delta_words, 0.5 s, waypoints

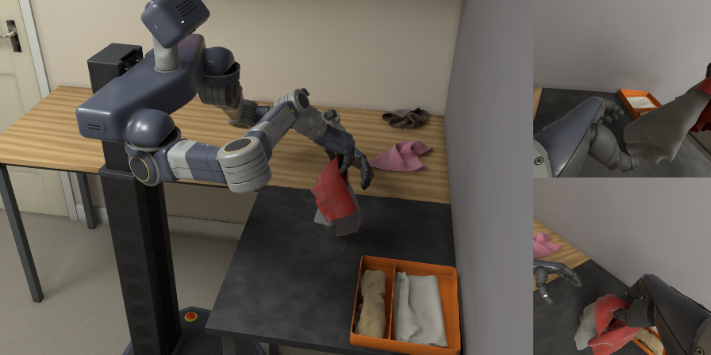R 177 825 1364, 6 98 20, 100 -5 -3, 0, tips 15 40 125, 22 52 126, 5 49 126, -12 47 122, -28 49 110. L 230 980 1522, -31 46 -83, -93 3 37, 78, tips 15 0 124, 21 -93 126, 4 -93 125, -12 -94 122, -28 -94 107. Base. Camera 1129, -1 54 84, 100 1 0

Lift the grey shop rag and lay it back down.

R right 0t503527489i498483494m500493496r500500500l500500500 L left 32 up 20 near 103 tipnear 3 ccw 2 tipleft 1 open 18t500511499i500489499m500489500r500490500l500491496 B500500500
